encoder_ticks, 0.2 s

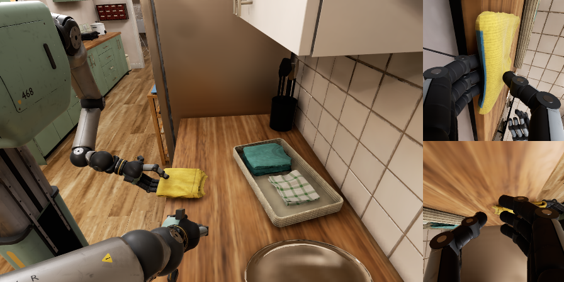R joints 69 62 -106 109 -25 11 -42, 452 -139 992, 10 71 -70, -99 14 0, 17, tips 0 -18 145, 23 16 147, 0 16 146, -23 16 147. L joints -12 35 -79 111 72 -12 -165, 333 115 934, 92 -10 -38, 38 -3 93, 25, tips 0 22 145, 23 -20 147, 0 -20 147, -23 -20 147. Torso joints 922. Base. Camera 524 -529 1524, 0 84 -55, 100 -3 -4
2831,2752,846,3285,1760,2169,1568,17,0,-18,145,23,16,147,0,16,146,-23,16,147,1906,2449,1148,3310,2863,1916,166,25,0,22,145,23,-20,147,0,-20,147,-23,-20,147,922,0,0,2048

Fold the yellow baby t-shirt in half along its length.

2831,2752,846,3285,1760,2169,1568,16,0,-18,145,23,16,147,0,16,146,-23,16,146,1905,2448,1147,3307,2865,1923,167,16,0,17,145,23,-15,147,0,-15,147,-23,-15,147,922,0,0,2048
